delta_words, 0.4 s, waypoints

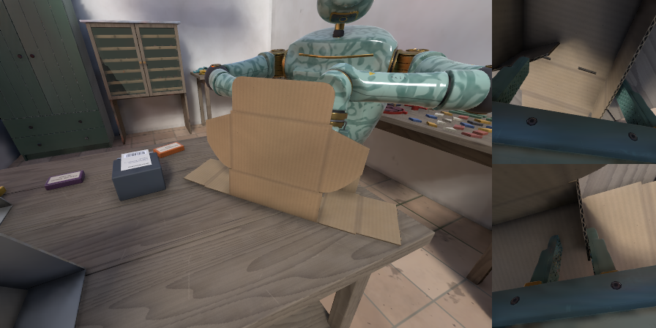R -6 315 526, -23 90 -37, -87 -2 49, 32. L 184 290 482, -8 98 -16, 43 18 88, 105. Base. Camera 365, -1 48 88, 100 1 0

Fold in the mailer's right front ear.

R right 17 near 30 ccw 1 close 2 L right 1 down 12 away 4 tipaway 2 cw 1 tipright 1 close 2 B500500500
